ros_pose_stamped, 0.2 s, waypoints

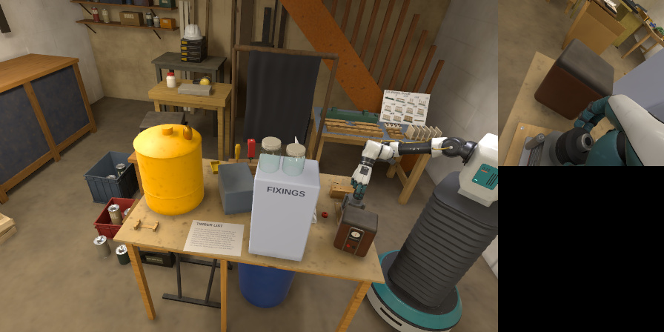R 473 -377 183, -1 0 -100, 93 37 -1, 47, tips 16 14 125, 24 76 126, 7 77 125, -10 43 56, -22 42 51. Base. Camera 1591 31 1038, -55 -61 -57, -76 64 5
pose: {position: {x: 0.4726, y: -0.3770, z: 0.1826}, orientation: {x: -0.563, y: -0.827, z: 0.006, w: 0.004}}
gripper: {position: 0.0472}
thumb: {thumb_x: 0.0159, thumb_y: 0.0144, thumb_z: 0.1245}
index: {index_x: 0.0237, index_y: 0.0759, index_z: 0.1256}
middle: {middle_x: 0.0066, middle_y: 0.0772, middle_z: 0.1253}
ring: {ring_x: -0.0101, ring_y: 0.0434, ring_z: 0.0558}
little: {little_x: -0.0220, little_y: 0.0419, little_z: 0.0508}
base: {forward: 0.0000, left: 0.0000, turn_left: 0.000}

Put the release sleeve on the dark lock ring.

pose: {position: {x: 0.4725, y: -0.3770, z: 0.1827}, orientation: {x: -0.562, y: -0.827, z: 0.006, w: 0.004}}
gripper: {position: 0.0590}
thumb: {thumb_x: 0.0154, thumb_y: 0.0090, thumb_z: 0.1245}
index: {index_x: 0.0237, index_y: 0.0837, index_z: 0.1256}
middle: {middle_x: 0.0066, middle_y: 0.0839, middle_z: 0.1254}
ring: {ring_x: -0.0100, ring_y: 0.0417, ring_z: 0.0605}
little: {little_x: -0.0215, little_y: 0.0398, little_z: 0.0544}
